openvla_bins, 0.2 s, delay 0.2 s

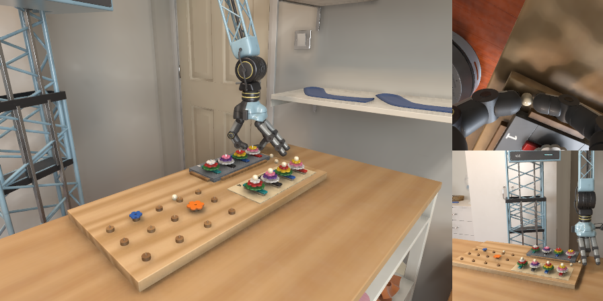R 84 -4 1076, 1 95 33, 94 11 -33, 11, tips 0 -19 158, 30 125 157, 0 16 160, -30 124 157. Camera 373, -1 -95 -32

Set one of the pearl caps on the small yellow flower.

128 128 128 128 128 128 10 128 127 127 128 126 129 128 129 127 128 126 130
